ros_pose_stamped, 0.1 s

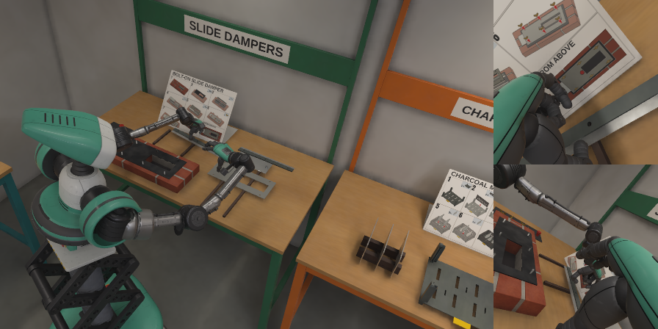R 611 -17 194, -5 58 -82, -6 81 58, 96, tips 15 -12 123, 21 106 124, 4 106 125, -13 107 122, -28 104 102. L 752 306 53, -2 6 -100, -95 -32 0, 28, tips 16 -17 106, 16 -77 107, 6 -44 74, -10 -40 66, -22 -39 60. Base. Camera -245 -1133 1397, 52 54 -66, 76 -64 8
right_pose: {position: {x: 0.6110, y: -0.0173, z: 0.1939}, orientation: {x: 0.039, y: -0.952, z: -0.303, w: 0.016}}
right_gripper: {position: 0.0960}
right_thumb: {thumb_x: 0.0150, thumb_y: -0.0121, thumb_z: 0.1231}
right_index: {index_x: 0.0211, index_y: 0.1057, index_z: 0.1242}
right_middle: {middle_x: 0.0040, middle_y: 0.1064, middle_z: 0.1253}
right_ring: {ring_x: -0.0125, ring_y: 0.1067, ring_z: 0.1216}
right_little: {little_x: -0.0282, little_y: 0.1044, little_z: 0.1022}
left_pose: {position: {x: 0.7522, y: 0.3055, z: 0.0533}, orientation: {x: -0.812, y: 0.583, z: 0.028, w: 0.018}}
left_gripper: {position: 0.0279}
left_thumb: {thumb_x: 0.0160, thumb_y: -0.0173, thumb_z: 0.1064}
left_index: {index_x: 0.0161, index_y: -0.0767, index_z: 0.1073}
left_middle: {middle_x: 0.0064, middle_y: -0.0437, middle_z: 0.0742}
left_ring: {ring_x: -0.0098, ring_y: -0.0401, ring_z: 0.0662}
left_little: {little_x: -0.0216, little_y: -0.0392, little_z: 0.0596}
base: {forward: 0.0000, left: 0.0000, turn_left: 0.000}

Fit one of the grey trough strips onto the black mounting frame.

right_pose: {position: {x: 0.6111, y: -0.0174, z: 0.1937}, orientation: {x: 0.039, y: -0.952, z: -0.304, w: 0.015}}
right_thumb: {thumb_x: 0.0149, thumb_y: -0.0120, thumb_z: 0.1231}
right_index: {index_x: 0.0211, index_y: 0.1056, index_z: 0.1243}
right_ring: {ring_x: -0.0126, ring_y: 0.1067, ring_z: 0.1216}
right_little: {little_x: -0.0282, little_y: 0.1043, little_z: 0.1022}
left_pose: {position: {x: 0.7522, y: 0.3046, z: 0.0478}, orientation: {x: -0.811, y: 0.583, z: 0.028, w: 0.018}}
left_thumb: {thumb_x: 0.0159, thumb_y: -0.0170, thumb_z: 0.1062}
left_index: {index_x: 0.0159, index_y: -0.0767, index_z: 0.1072}
left_middle: {middle_x: 0.0064, middle_y: -0.0437, middle_z: 0.0749}
left_ring: {ring_x: -0.0094, ring_y: -0.0402, ring_z: 0.0660}
left_little: {little_x: -0.0210, little_y: -0.0391, little_z: 0.0602}
base: {forward: 0.0000, left: -0.0001, turn_left: 0.000}
